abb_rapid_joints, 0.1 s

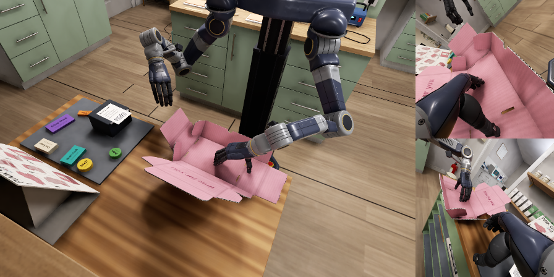R joints 77 40 -49 113 77 -92 -33, 422 -271 993, 19 18 -96, 69 67 26, 67, tips 15 6 124, 21 88 125, 4 89 125, -12 91 122, -27 93 108. L joints 33 54 -65 78 78 -76 -57, 514 65 874, 9 -2 -100, -4 100 -3, 96, tips 15 14 122, 21 -106 124, 4 -106 125, -13 -107 122, -28 -103 103. Torso joints 565. Base. Camera 1065 196 1609, -62 -27 -73, -44 90 4
T_ROB_R: MoveAbsJ [76.9,39.7,-48.7,112.8,77.5,-92.3,-33.4], vmax, fine, tool0;
T_ROB_R: g_MoveTo 67.1;
T_ROB_R: Set_thumb [15.1,6.5,123.9];
T_ROB_R: Set_index [20.8,88.0,125.3];
T_ROB_R: Set_middle [4.1,89.2,125.0];
T_ROB_R: Set_ring [-12.1,90.5,121.6];
T_ROB_R: Set_little [-27.4,93.3,107.6];
T_ROB_L: MoveAbsJ [32.7,54.0,-65.2,77.9,77.9,-76.1,-57.3], vmax, fine, tool0;
T_ROB_L: g_MoveTo 96.0;
T_ROB_L: Set_thumb [14.8,14.1,121.6];
T_ROB_L: Set_index [21.1,-105.8,124.2];
T_ROB_L: Set_middle [3.8,-106.4,124.5];
T_ROB_L: Set_ring [-12.6,-107.1,121.6];
T_ROB_L: Set_little [-27.6,-103.4,102.8];
Set_torso [565.4];
Set_base [0.0,0.0,0.0];

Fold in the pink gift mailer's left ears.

T_ROB_R: MoveAbsJ [73.7,33.9,-52.7,126.5,64.2,-89.4,-16.7], vmax, fine, tool0;
T_ROB_R: g_MoveTo 58.7;
T_ROB_R: Set_thumb [15.1,10.7,124.0];
T_ROB_R: Set_index [20.8,83.3,125.2];
T_ROB_R: Set_middle [4.1,84.2,125.0];
T_ROB_R: Set_ring [-12.1,85.5,121.6];
T_ROB_R: Set_little [-27.4,86.3,109.6];
T_ROB_L: MoveAbsJ [32.4,53.2,-65.7,76.0,78.1,-76.0,-59.1], vmax, fine, tool0;
T_ROB_L: g_MoveTo 90.0;
T_ROB_L: Set_thumb [12.1,7.5,122.9];
T_ROB_L: Set_index [21.1,-105.5,124.3];
T_ROB_L: Set_middle [6.1,-98.4,126.3];
T_ROB_L: Set_ring [-13.4,-106.3,121.3];
T_ROB_L: Set_little [-28.5,-104.1,102.6];
Set_torso [564.4];
Set_base [-0.1,0.0,0.0];
